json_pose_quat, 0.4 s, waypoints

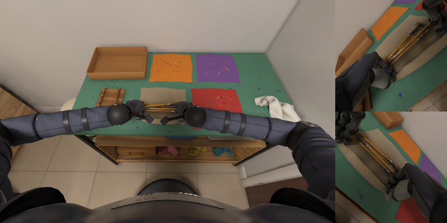R 462 -56 795, 2 0 -100, 98 20 2, 0, tips 15 35 123, 21 47 125, 5 47 125, -13 47 121, -28 49 110. L 469 129 797, 3 -1 -100, -98 21 -3, 0, tips 15 -38 123, 22 -49 125, 6 -48 125, -13 -47 122, -27 -49 109. Base. Head 0 58. Camera 118 0 1405, 53 0 -85, 0 -100 0
{"right": {"position": [0.462, -0.056, 0.795], "rotation": [0.009, 0.631, 0.775, 0.008], "gripper": 0.000, "thumb": [0.015, 0.035, 0.123], "index": [0.021, 0.047, 0.125], "middle": [0.005, 0.047, 0.125], "ring": [-0.013, 0.047, 0.121], "little": [-0.028, 0.049, 0.110]}, "left": {"position": [0.469, 0.129, 0.797], "rotation": [0.008, -0.629, 0.778, -0.011], "gripper": 0.000, "thumb": [0.015, -0.038, 0.123], "index": [0.022, -0.049, 0.125], "middle": [0.006, -0.048, 0.125], "ring": [-0.013, -0.047, 0.122], "little": [-0.027, -0.049, 0.109]}, "base": [0.000, 0.000, 0.000], "head": [0.002, 1.014]}

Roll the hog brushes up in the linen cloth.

{"right": {"position": [0.463, -0.056, 0.797], "rotation": [0.005, 0.631, 0.775, 0.005], "thumb": [0.019, 0.065, 0.109], "index": [0.019, 0.031, 0.116], "middle": [0.005, 0.038, 0.120]}, "left": {"position": [0.469, 0.129, 0.798], "rotation": [0.005, -0.629, 0.778, -0.008], "thumb": [0.019, -0.067, 0.109], "index": [0.018, -0.030, 0.116], "middle": [0.005, -0.039, 0.121]}, "head": [0.003, 1.013]}
